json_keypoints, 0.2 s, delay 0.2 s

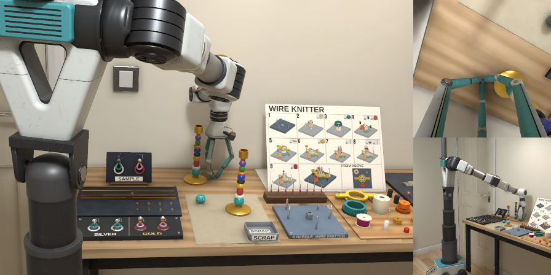R 705 -284 13, 0 0 -100, -20 98 0, 9, tips 0 -9 199, 10 6 199, -10 6 199. Base. Camera -911 -409 720, 94 9 -33, 12 -99 7
{"arm": {"points": [704.2, -284.2, 133.5, 707.7, -298.3, 13.5, 701.8, -270.2, 13.5], "thumb": [0.0, -9.1, 199.0], "index": [10.3, 5.7, 199.0], "middle": [-9.9, 5.6, 199.0]}, "base": [0.0, 0.0, 0.000]}

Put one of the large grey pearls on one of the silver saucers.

{"arm": {"points": [686.6, -290.8, 215.1, 688.5, -300.5, 95.1, 685.3, -280.8, 95.2], "thumb": [0.0, -7.7, 198.6], "index": [7.3, 4.0, 198.1], "middle": [-7.2, 4.2, 198.0]}, "base": [-0.1, 0.0, 0.000]}
